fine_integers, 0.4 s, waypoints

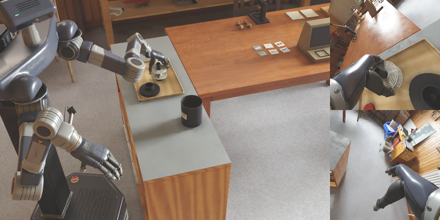R 391 -451 364, 0 0 -100, 100 0 0, 96, tips 15 -12 123, 21 106 124, 4 106 125, -13 107 122, -28 104 102. L 415 549 66, 0 -1 -100, -86 -51 1, 81, tips 16 1 125, 21 -97 125, 4 -93 125, -12 -91 122, -27 -92 108. Base. Camera 726 -1185 1251, -13 76 -64, 99 13 -4
39097,-45052,36398,-22198,-22195,7,9600,1494,-1202,12307,2112,10563,12425,394,10632,12533,-1255,10667,12163,-2815,10435,10223,41498,54949,6628,27187,-15515,40,8089,1553,106,12466,2127,-9695,12480,402,-9270,12532,-1244,-9140,12160,-2710,-9177,10827,0,0,0

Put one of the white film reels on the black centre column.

39098,-45125,36366,-22206,-22202,0,9600,1492,-1200,12307,2112,10562,12425,393,10631,12533,-1256,10666,12164,-2816,10434,10224,41458,54991,4467,27310,-15451,-2,7549,1551,-42,12515,2123,-9613,12532,404,-9207,12538,-1247,-9148,12160,-2724,-9303,10816,1,-16,-1
